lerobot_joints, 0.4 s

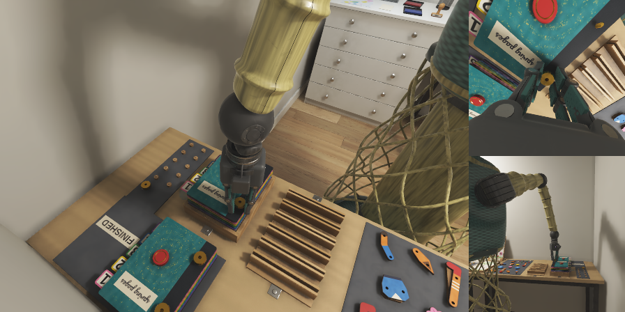R joints 118 -20 1 102 31 -16 109, 679 -55 902, -1 0 -100, -86 50 0, 22. Torso joints 845. Base. Camera 834 220 1375, -31 -62 -72, -91 42 3
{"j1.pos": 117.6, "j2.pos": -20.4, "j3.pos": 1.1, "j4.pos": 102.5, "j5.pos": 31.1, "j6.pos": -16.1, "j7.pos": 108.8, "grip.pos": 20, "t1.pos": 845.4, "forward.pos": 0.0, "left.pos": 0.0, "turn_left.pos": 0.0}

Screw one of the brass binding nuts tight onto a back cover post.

{"j1.pos": 117.5, "j2.pos": -20.3, "j3.pos": 1.2, "j4.pos": 102.5, "j5.pos": 30.9, "j6.pos": -16.0, "j7.pos": 108.5, "grip.pos": 33, "t1.pos": 845.3, "forward.pos": 0.3, "left.pos": 0.0, "turn_left.pos": 0.0}
